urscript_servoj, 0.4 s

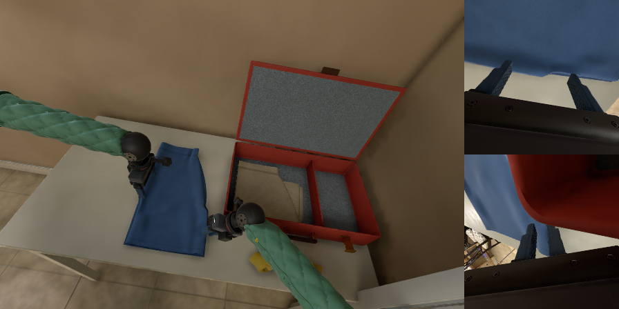R joints 67 66 -81 119 -76 62 -152, 617 -232 39, -11 56 -82, 24 -79 -57, 18. L joints 96 33 -105 112 90 -77 -1, 690 41 92, 0 0 -100, -98 -19 0, 90. Torso joints 605. Base. Camera 357 -304 799, 64 10 -76, 30 -95 12
servoj([1.1705, 1.1513, -1.4216, 2.0775, -1.3187, 1.0784, -2.6469]) # right
rq_move(214) # right
servoj([1.6768, 0.5840, -1.8309, 1.9510, 1.5723, -1.3480, -0.0255]) # left
rq_move(47) # left
set_torso([0.605])
set_base([0.000, 0.000, 0.0000])

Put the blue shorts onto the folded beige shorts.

servoj([1.2129, 1.1448, -1.4214, 2.1125, -1.3830, 1.1416, -2.5929]) # right
servoj([1.6765, 0.5835, -1.8310, 1.9501, 1.5725, -1.3481, -0.0259]) # left
set_base([0.000, 0.000, -0.0002])
